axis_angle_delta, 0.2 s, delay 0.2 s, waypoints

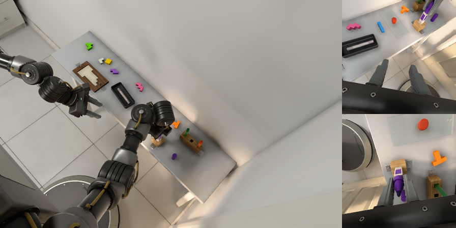R 563 -128 106, 0 0 -100, 100 1 0, 21. L 440 116 157, 44 -46 -77, -72 -69 0, 46. Base. Camera 228 -340 1129, 39 21 -90, 67 -73 12

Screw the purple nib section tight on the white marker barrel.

right position: 0.1 0.1 0.0; rotation: 0.00 0.00 -1.00 53.7; gripper: 0.0
left position: 0.0 0.1 0.0
base: 0.0 0.0 0.0
